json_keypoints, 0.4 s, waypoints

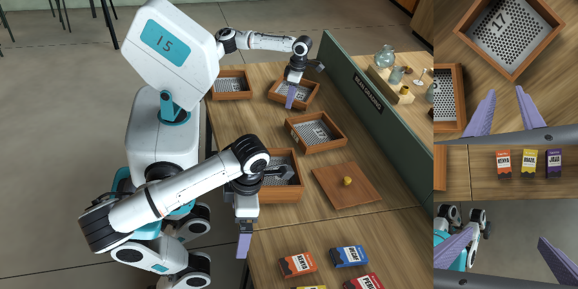R 249 -363 282, 0 0 -100, 0 -100 0, 128. L 518 339 122, 0 -1 -100, -38 -92 1, 40. Base. Camera 158 -830 1029, 4 71 -70, 100 -2 4
{"right": {"points": [248.9, -363.0, 401.7, 248.9, -288.9, 281.8, 249.1, -436.9, 281.7]}, "left": {"points": [517.8, 340.5, 241.6, 506.3, 311.6, 122.0, 529.0, 366.7, 121.3]}, "base": [0.0, 0.0, 0.000]}

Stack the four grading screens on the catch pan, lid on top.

{"left": {"points": [539.7, 431.3, 232.9, 525.8, 404.8, 112.9, 553.4, 457.6, 112.9]}}
